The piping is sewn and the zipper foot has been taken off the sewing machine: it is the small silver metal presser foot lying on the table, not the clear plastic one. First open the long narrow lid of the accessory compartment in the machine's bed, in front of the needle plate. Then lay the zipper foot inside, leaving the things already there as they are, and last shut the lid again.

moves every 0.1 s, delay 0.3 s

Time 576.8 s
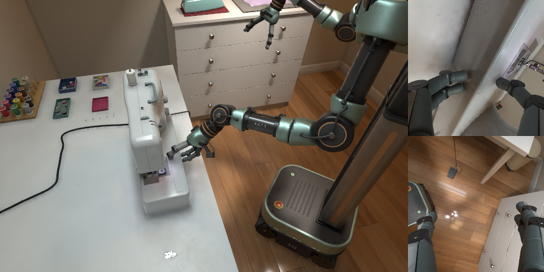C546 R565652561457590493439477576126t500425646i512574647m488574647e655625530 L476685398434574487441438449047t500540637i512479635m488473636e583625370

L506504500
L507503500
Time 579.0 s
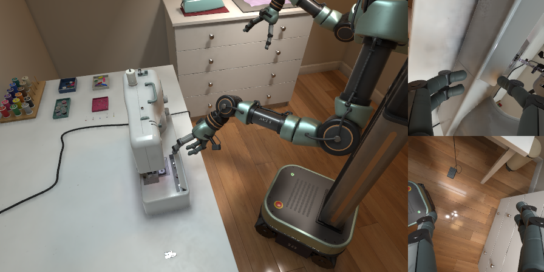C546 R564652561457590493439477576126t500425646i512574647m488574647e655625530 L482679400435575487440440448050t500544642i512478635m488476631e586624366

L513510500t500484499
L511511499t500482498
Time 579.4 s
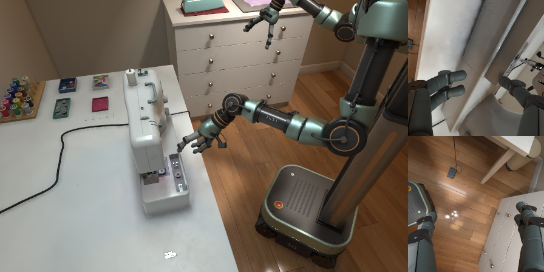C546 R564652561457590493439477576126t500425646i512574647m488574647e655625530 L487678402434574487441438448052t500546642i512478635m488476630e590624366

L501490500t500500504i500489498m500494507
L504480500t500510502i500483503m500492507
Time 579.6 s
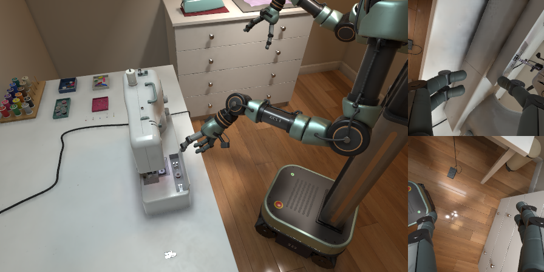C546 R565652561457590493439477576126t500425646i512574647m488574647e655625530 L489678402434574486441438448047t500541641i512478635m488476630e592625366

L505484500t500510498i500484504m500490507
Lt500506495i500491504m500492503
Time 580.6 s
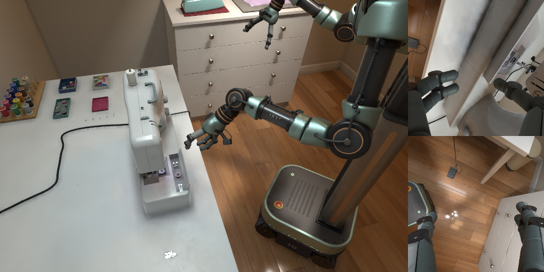C546 R564652561457590493439477576126t500425646i512574647m488574647e655625530 L490674400438578486441443443051t500534633i512466633m488467633e591623362

L499492477507484494500t500498500
L499492476507483494500t500497500
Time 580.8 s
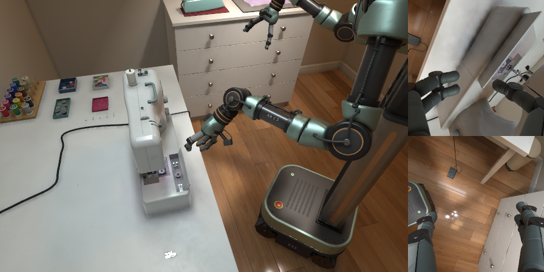C546 R564652561457590493439477576126t500425646i512574647m488574647e655625530 L490673396442580486445448435047t500533630i512469631m488469631e588620358

L500491475507482493500t500499502i500502500m500502499
L499490473506481493500t500497501i500505499m500504499
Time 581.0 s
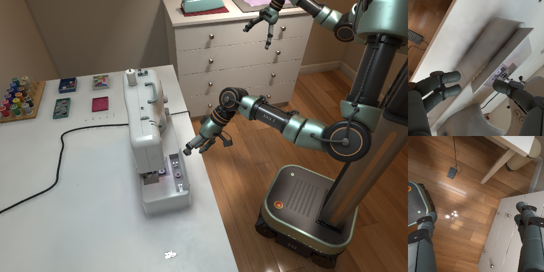C546 R564652561457590493439477576126t500425646i512574647m488574647e655625530 L490672392447583484450454427046t500533629i512470631m488471631e585617354

L499490472506479493500t500499500i500501500m500499500
L499490471505478493500t500499499i500499500
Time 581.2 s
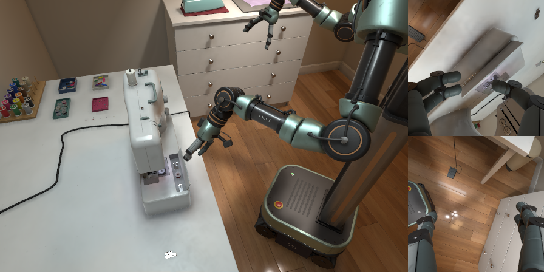C546 R564652561457590493439477576126t500425646i512574647m488574647e655625530 L489671387453587482458460418044t500532630i512471631m488471631e580613350

L499490470505478494500m500498500
L499490470504478494500m500499500
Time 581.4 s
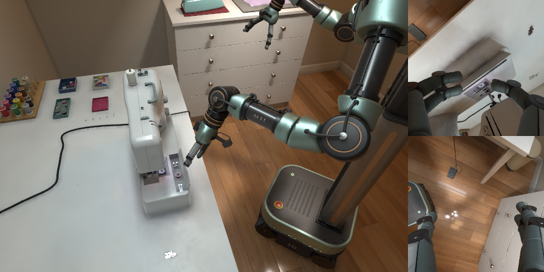C546 R564652561457590493439477576126t500425646i512574647m488574647e655625530 L489669381461590480468466412040t500531631i512473630m488473630e576607345

L499490470504477495500
L499489469504475496500
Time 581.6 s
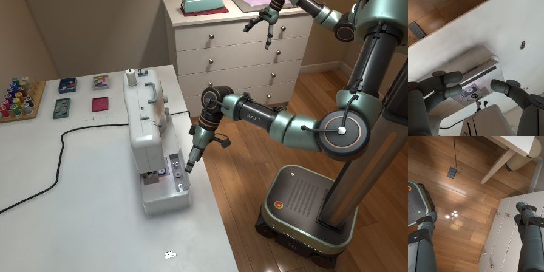C546 R564652561457590493439477576126t500425646i512574647m488574647e655625530 L489667375469592477482471406041t500530630i512472630m488471631e572602342

L499489468503474497500
L498490469503474497500
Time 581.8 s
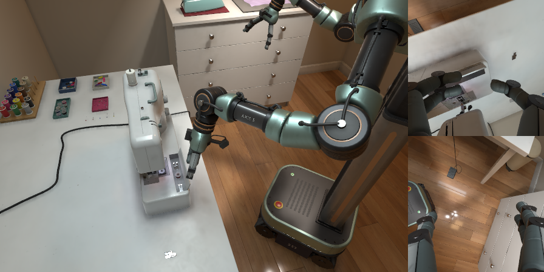C546 R564652561457590493439477576126t500425646i512574647m488574647e655625530 L489665369476594476496474404042t500530630i512472630m488471630e568596339

L497491469503473498500
L496491469503471500500
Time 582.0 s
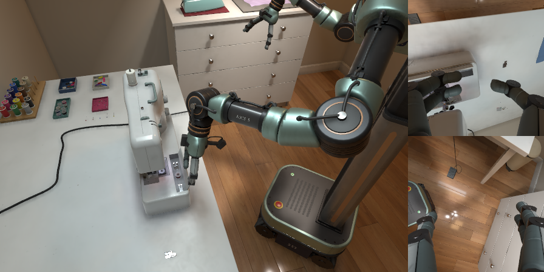C546 R564652561457590493439477576126t500425646i512574647m488574647e655625530 L488663362483595475513477404042t500530630i512472630m488471631e565591337

L496491469503469501500
L495492470504467502500
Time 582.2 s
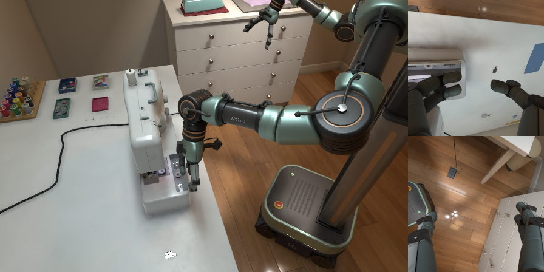C546 R564652561457590493439477576126t500425646i512574647m488574647e655625530 L488661355490596475531479407042t500530630i512471630m488471631e563586335

L493492470504465503500
L492492471505463504500
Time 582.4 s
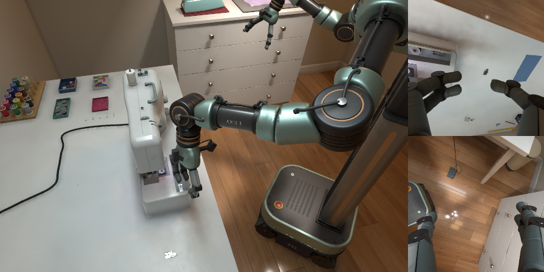C546 R564652561457590493439477576126t500425646i512574647m488574647e655625530 L487660349495597475550481416042t500530630i512471630m488471631e561583335

L491493472505462505500
L491494473504462505500
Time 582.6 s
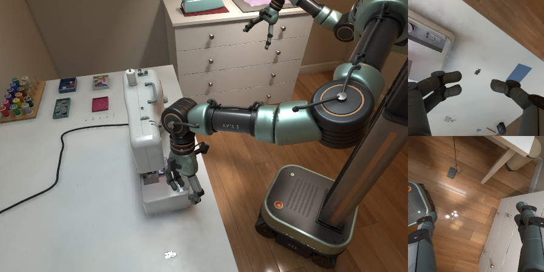C546 R564652561457590493439477576126t500425646i512574647m488574647e655625530 L485659343500597478569484430042t500530630i512471630m488471631e560581334

L492495475505463505500
L492495478505465505500
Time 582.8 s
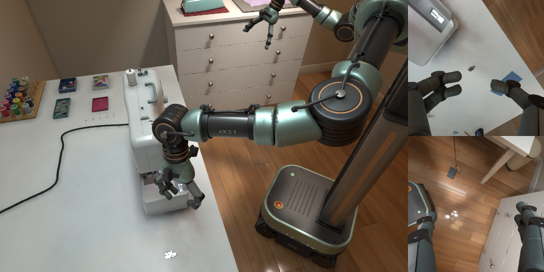C546 R564652561457590493439477576126t500425646i512574647m488574647e655625530 L483657337503598482586488451042t500530630i512471630m488471631e558580335

L493495479505466504500
L494496482504469504500
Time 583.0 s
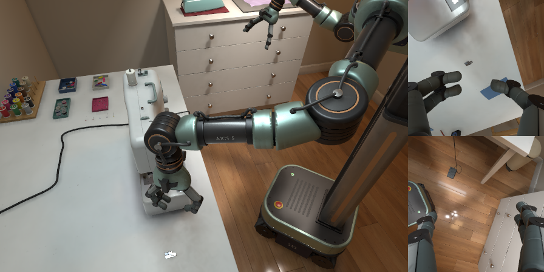C546 R564652561457590493439477576126t500425646i512574647m488574647e655625530 L481656331504599486597493476042t500530630i512471630m488471631e557580336

L495497484504471504500
L495496486504474504500
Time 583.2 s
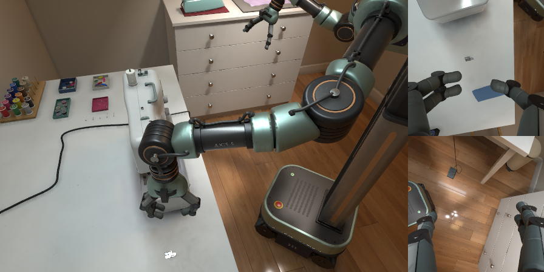C546 R564652561457590493439477576126t500425646i512574647m488574647e655625530 L479656327504600491600497501042t500530630i512471630m488471631e555580337

L496496488504478503500
L498497493502487502500
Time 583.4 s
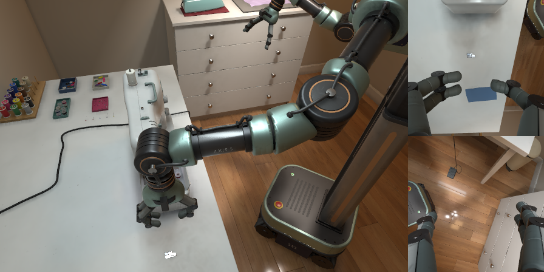C546 R564652561457590493439477576126t500425646i512574647m488574647e655625530 L478655323503600495597498523042t500530630i512471630m488471631e554581339

hold
hold
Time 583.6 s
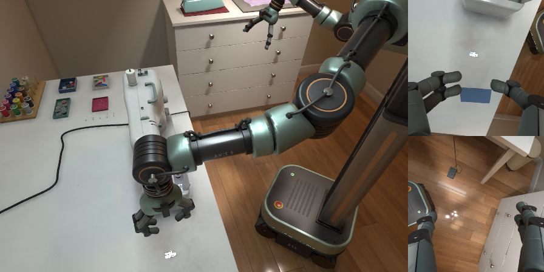C546 R564652561457590493439477576126t500425646i512574647m488574647e655625530 L476655320501600499591500540042t500530630i512471630m488471631e552580340

hold
hold
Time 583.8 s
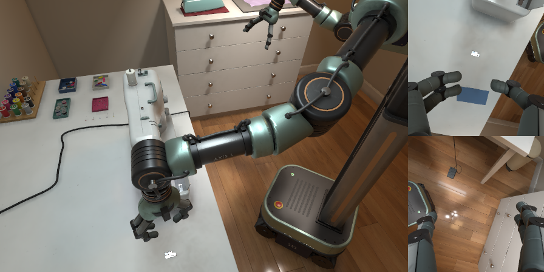C546 R564652561457590493439477576126t500425646i512574647m488574647e655625530 L476655319500600500588500548042t500530630i512471630m488471631e551580341

hold
L503497501
hold
L503497500
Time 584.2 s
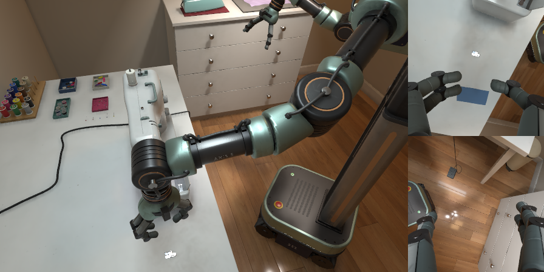C546 R564652561457590493439477576126t500425646i512574647m488574647e655625530 L476655319500600500588500548042t500530630i512471630m488471631e551580341

hold
hold
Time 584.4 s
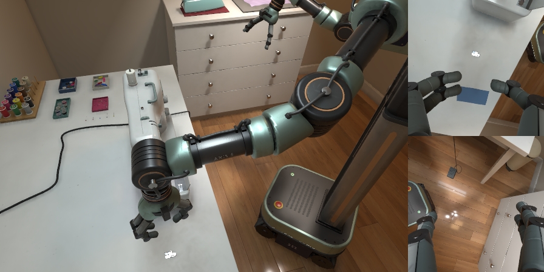C546 R564652561457590493439477576126t500425646i512574647m488574647e655625530 L476654319500600500588500547042t500530630i512471630m488471631e551580340

hold
R501502500 L502501501
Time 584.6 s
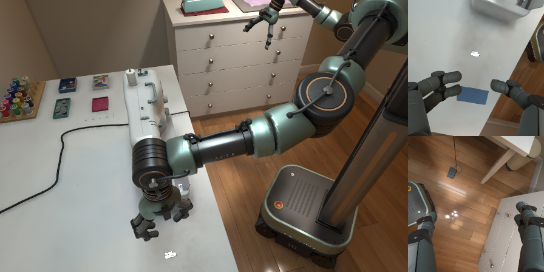C546 R564652561457590493439477576126t500425646i512574647m488574647e655625530 L476654319500600500588500547042t500530630i512471630m488471631e552580340

R501507500e499508500 L502506501e499509501
R502514500e499515500 L502513500e499516501
R502519500e500520500 L501519500e499521501
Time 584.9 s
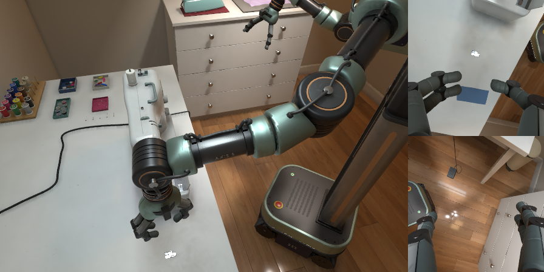C546 R564652561457590493439477576126t500425646i512574647m488574647e655625530 L476654319500600500588500547042t500530630i512471630m488471631e552580340

R501524501e500521499 L501523500e498524503
R501527501e500523498 L502526501e498526504
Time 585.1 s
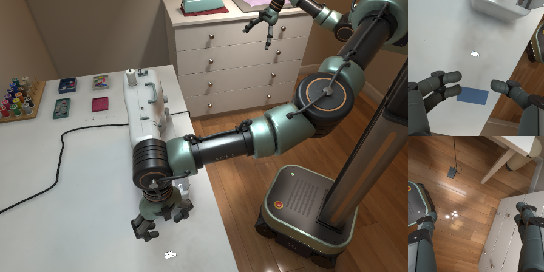C546 R564653561457590493439477576126t500425646i512574647m488574647e655626530 L476655319500600500588500547042t500530630i512471630m488471631e552581340

R501523500e500522499 L502522501e499524502
R501520500e499521500 L502520500e499522501
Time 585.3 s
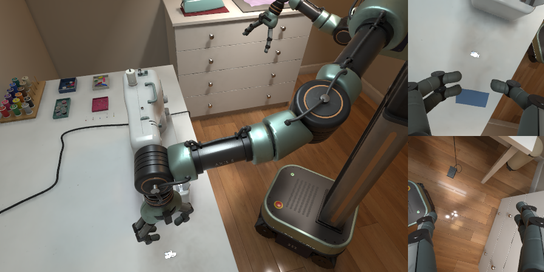C546 R564657561457590493439477576126t500425646i512574647m488574647e655630530 L476660319500600500588500547042t500530630i512471630m488471631e552585340

R501520500e499522500 L502520500e499522501
R501518500e499521500 L501518501e499521500
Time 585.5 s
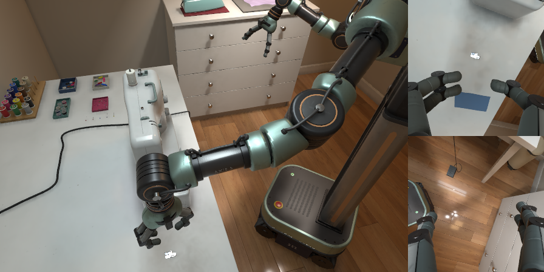C546 R564663561457590493439477576126t500425646i512574647m488574647e655635529 L476666319500600500588500547042t500530630i512471630m488471631e551591341

R501519500e499521500 L501518501e499521500
R501520501e499521500 L502519500e499521501
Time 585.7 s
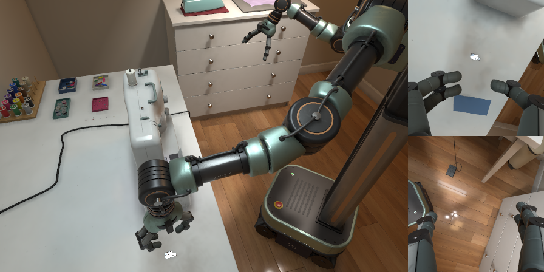C546 R564668561457590493439477576126t500425646i512574647m488574647e655640529 L476670319500600500588500547042t500530630i512471630m488471631e551595341

R501520501e500521500 L502519500e499521501
R501520500e500521500 L501519501e499522501
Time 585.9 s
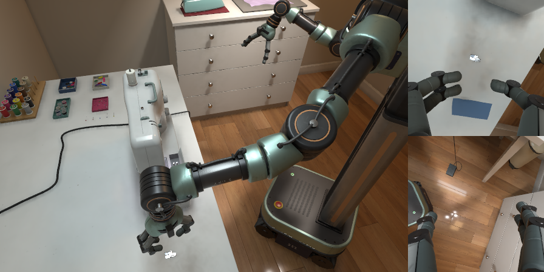C546 R564672561457590493439477576126t500425646i512574647m488574647e655644529 L476675319500600500588500547042t500530630i512471630m488471631e551600341

R502521500e500522500 L501520501e499522501
R502521500e500522500 L502520501e500522501
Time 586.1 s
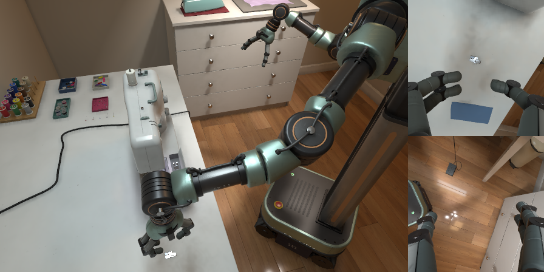C546 R564676561457590493439477576126t500425646i512574647m488574647e655649529 L476679319500600500588500547042t500530630i512471630m488471631e551604341

R501520500e499521500 L502519500e500522500
R501518500e499521501 L502517500e500520500
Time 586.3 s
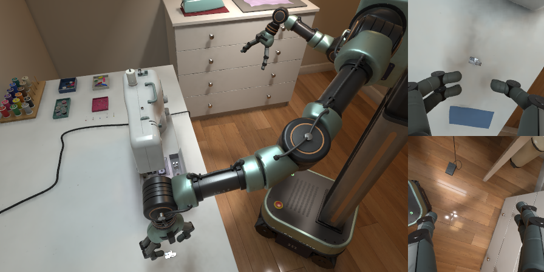C546 R564681561457590493439477576126t500425646i512574647m488574647e655653529 L476683319500600500588500547042t500530630i512471630m488471631e551608341

R501513501e498520502 L501513500e501517498
R501508501e498513502 L501507500e501511498
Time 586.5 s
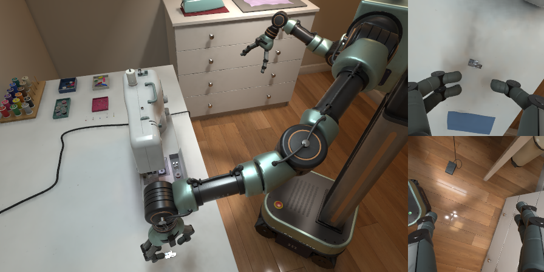C546 R564685561457590493439477576126t500425646i512574647m488574647e655657529 L476688319500600500588500547042t500530630i512471630m488471631e551613341

hold
hold
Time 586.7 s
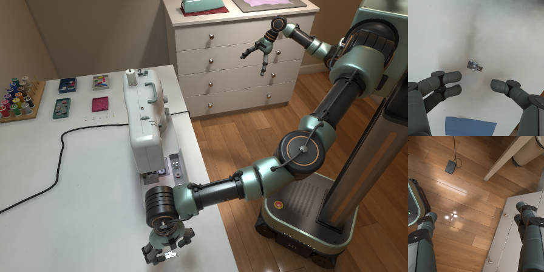C546 R564689561457590493439477576126t500425646i512574647m488574647e655662529 L476692319500600500588500547042t500530630i512471630m488471631e551617341

hold
hold
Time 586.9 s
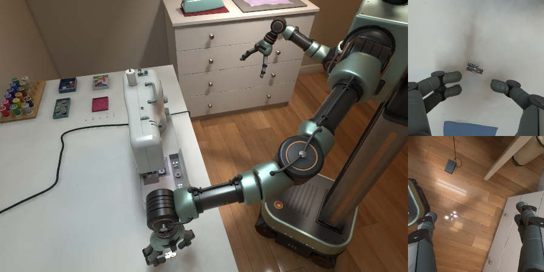C546 R564692561457590493439477576126t500425646i512574647m488574647e655665530 L476694319500600500588500547042t500530630i512471630m488471631e552620340

hold
L501505500
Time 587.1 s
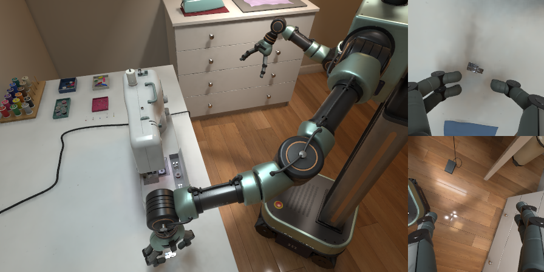C546 R564691561457590493439477576126t500425646i512574647m488574647e655665530 L476694319500600500588500547042t500530630i512471630m488471631e552620340

L500510500
L500513501
L499513501
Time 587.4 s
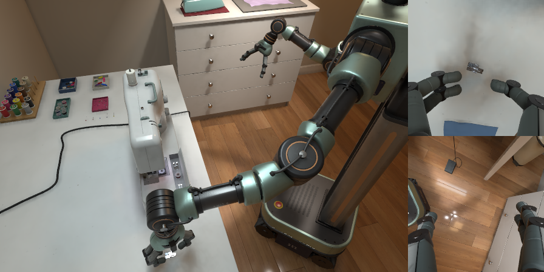C546 R564692561457590493439477576126t500425646i512574647m488574647e655665530 L476694319500600500588500547042t500530630i512471630m488471631e552620340

L500512501
L501510501
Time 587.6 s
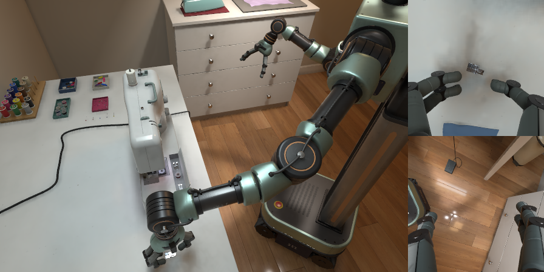C546 R564692561457590493439477576126t500425646i512574647m488574647e655665530 L476696319500600500588500547042t500530630i512471630m488471631e551621342

L502508500
L502507500
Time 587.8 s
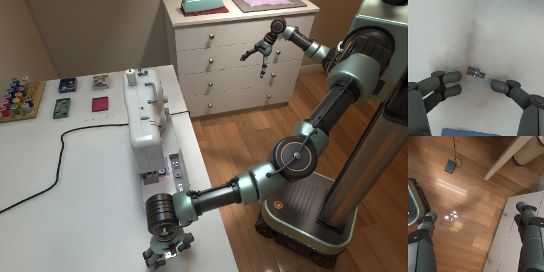C546 R564692561457590493439477576126t500425646i512574647m488574647e655665530 L476699319500600500588500547042t500530630i512471630m488471631e549623344

L501504500
hold
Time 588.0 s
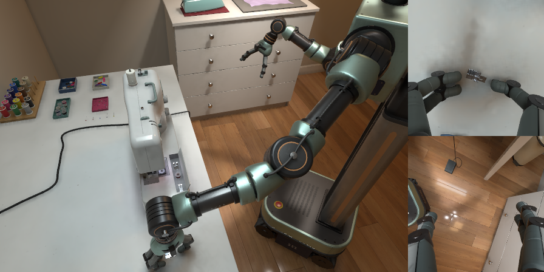C546 R564692561457590493439477576126t500425646i512574647m488574647e655665530 L475702319500600500588500547042t500530630i512471630m488471631e548624346

Li500499501
R500499499 Lt500491501i500508501m500508501
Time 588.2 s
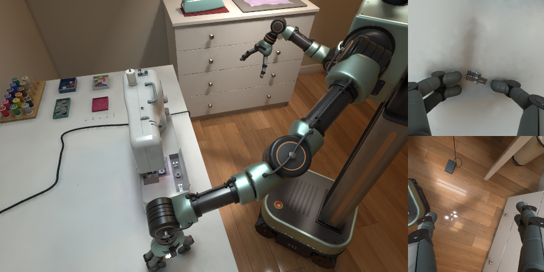C546 R564692561457590493439477576126t500425646i512574647m488574647e655665530 L475703319500600500588500547042t500530629i512472630m488471630e548625347

Lt500487501i500511501m500511501
Li500511501m500511501
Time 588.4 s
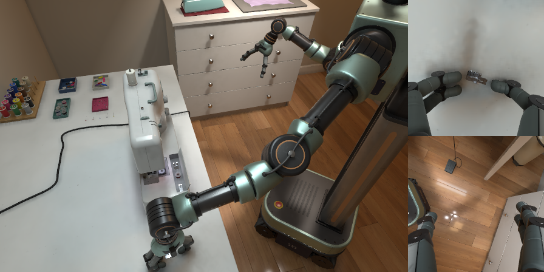C546 R564692561457590493439477576126t500425646i512574647m488574647e655665530 L475703319499600500588501547042t500530629i512472630m488471630e547625347

Lt500502500i500499500m500499500
Lt500502499i500500499m500499499
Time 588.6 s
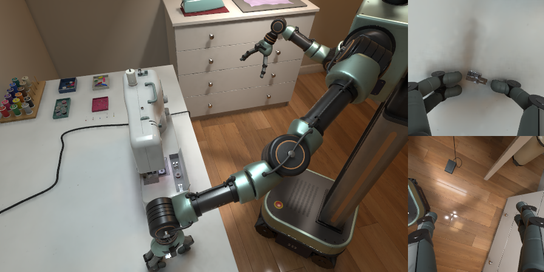C546 R564692561457590493439477576126t500425646i512574647m488574647e655665530 L475703319499600500588501547039t500529629i512473630m488473630e547625347

Li500501499
L503501501t500499500i500502500m500501500
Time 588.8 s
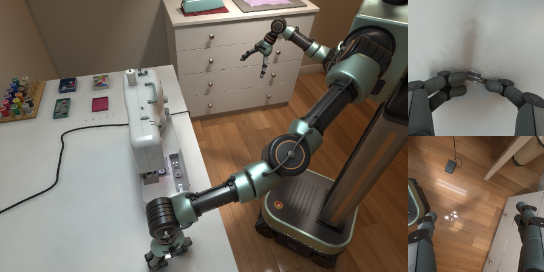C546 R564692561457590493439477576126t500425646i512574647m488574647e655665530 L475703319499600500588501547025t500521630i512479631m488480631e547625347

L503497502i500503500
L503494501t500498500m500502500
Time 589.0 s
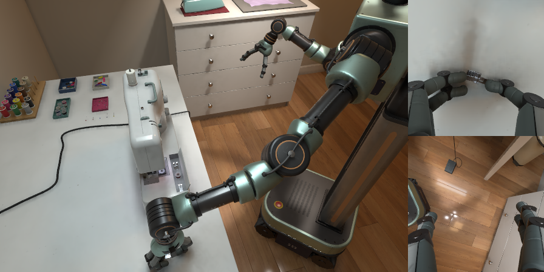C546 R564692561457590493439477576126t500425646i512574647m488574647e655665530 L475703319499600500588501547026t500522628i512479630m488480630e547625347

L502491501i500503500
L501489500t500497499i500503500
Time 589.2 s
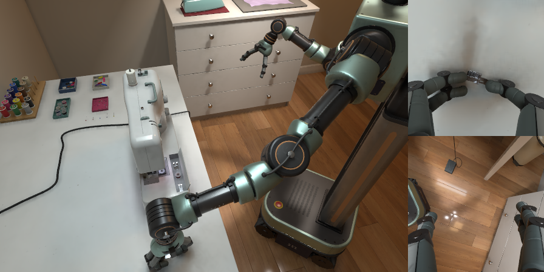C546 R564692561457590493439477576126t500425646i512574647m488574647e655665530 L475703319499600500588501547025t500522628i512479629m488480629e547625347

L501487500m500501500
L501485500i500504499m500501500
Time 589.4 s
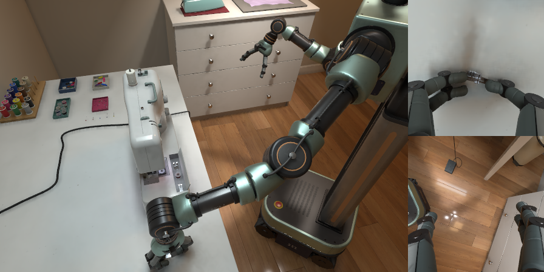C546 R564692561457590493439477576126t500425646i512574647m488574647e655665530 L475702319500600500588500547025t500522629i512480630m488481629e548625346

L502483501
L502486501m500501500
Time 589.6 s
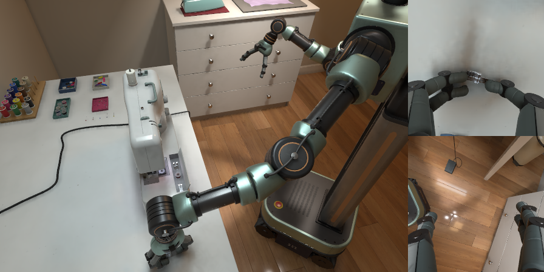C546 R564692561457590493439477576126t500425646i512574647m488574647e655665530 L475701319500600500588500547024t500522629i512480630m488482629e549624345

L502492500i500505498
hold
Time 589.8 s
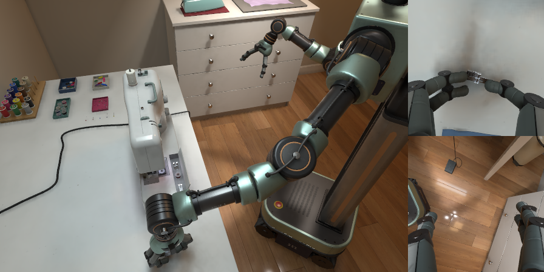C546 R564692561457590493439477576126t500425646i512574647m488574647e655665530 L475698319500600500588500547023t500521629i512480631m488482629e550623343

hold
hold
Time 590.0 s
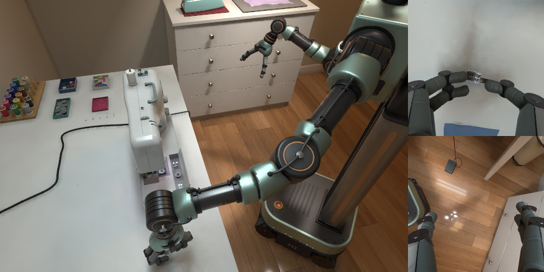C546 R564692561457590493439477576126t500425646i512574647m488574647e655665530 L475695319500600500588500547023t500521629i512480631m488483629e551621342

hold
hold
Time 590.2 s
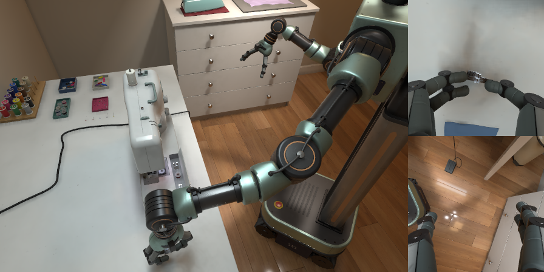C546 R564692561457590493439477576126t500425646i512574647m488574647e655665530 L475694319500600500588500547023t500521629i512480631m488483629e551621341

R501495500e500496500 L502495501e498498502
R501489500e500490500 L502488501e498491502
R501481501e499482500 L501480500500500500500e499483502
R502475501e499478501 L502474500e499478500
